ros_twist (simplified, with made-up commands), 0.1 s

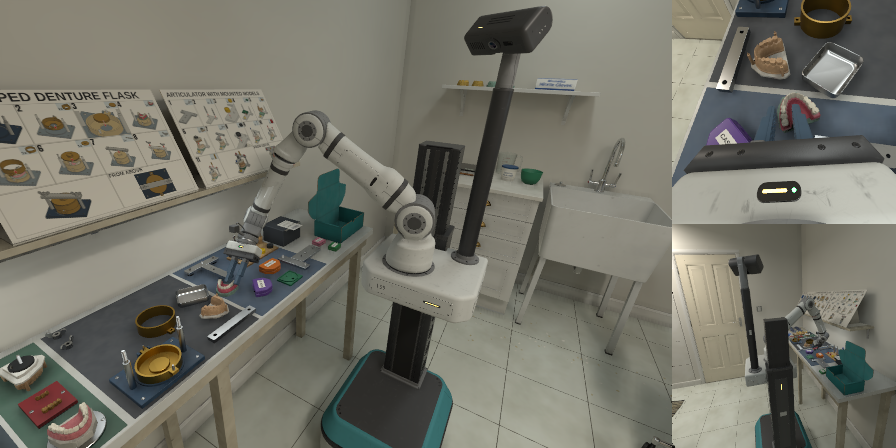R 358 -476 39, 70 15 -69, 20 -98 -1, 22. Base. Camera 983 240 645, -80 -44 -40, -50 86 4

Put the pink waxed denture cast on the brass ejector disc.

twist: {linear: {x: 0.053, y: -0.043, z: 0.079}, angular: {x: -0.02, y: 0.08, z: -0.44}}
gripper: {position: 0.028}
cmd_vel: {linear: {x: 0.000, y: 0.000}, angular: {z: 0.00}}
